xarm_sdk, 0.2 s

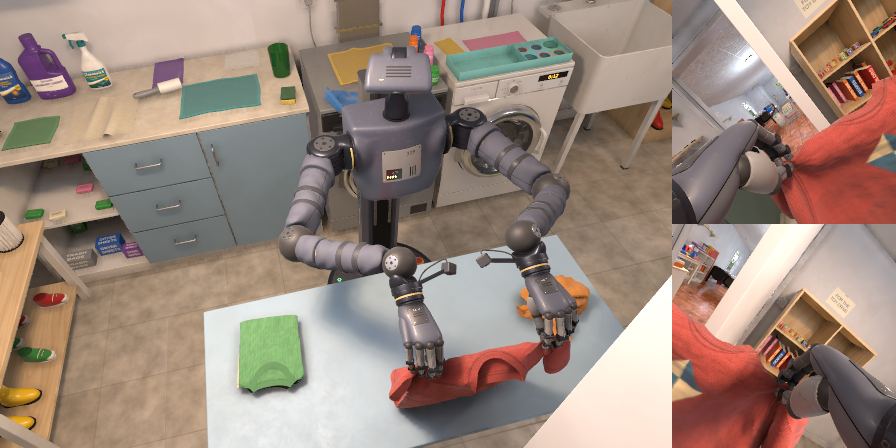R 768 -154 333, 52 -1 -86, 86 -1 52, 0, tips 15 44 122, 22 56 126, 4 55 125, -12 49 122, -27 51 109. L 771 94 334, 52 -1 -86, -86 1 -52, 0, tips 17 -44 122, 23 -57 126, 5 -55 125, -12 -50 122, -28 -52 109. Base. Camera 1116 -384 1237, -65 11 -75, 23 97 -6
right.set_servo_cartesian([767.9, -154.4, 332.7, 149.0, 0.1, 89.3])
right.set_gripper_position(0)
right.move_thumb(15.2, 43.8, 122.2)
right.move_index(21.6, 56.2, 125.9)
right.move_middle(3.9, 55.2, 125.5)
right.move_ring(-12.1, 48.7, 121.8)
right.move_little(-27.5, 51.4, 109.2)
left.set_servo_cartesian([770.8, 94.0, 333.9, -148.9, 0.1, -90.8])
left.set_gripper_position(0)
left.move_thumb(16.8, -44.2, 121.9)
left.move_index(23.2, -56.9, 125.8)
left.move_middle(4.9, -54.9, 124.7)
left.move_ring(-12.1, -50.4, 121.8)
left.move_little(-27.8, -51.7, 109.1)
base.move(0.0, 0.0, 0.0)

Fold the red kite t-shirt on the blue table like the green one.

right.set_servo_cartesian([775.0, -148.7, 353.8, 146.7, 0.1, 89.3])
right.move_thumb(18.8, 67.8, 110.1)
right.move_index(19.9, 38.5, 118.6)
right.move_middle(4.9, 46.8, 121.1)
right.move_ring(-12.1, 49.5, 121.8)
right.move_little(-27.4, 51.3, 109.2)
left.set_servo_cartesian([776.6, 99.3, 355.0, -146.7, 0.1, -90.8])
left.move_thumb(18.7, -66.8, 110.4)
left.move_index(20.0, -39.3, 118.5)
left.move_middle(5.0, -46.9, 120.7)
left.move_ring(-12.1, -50.3, 121.8)
left.move_little(-27.7, -51.7, 109.1)
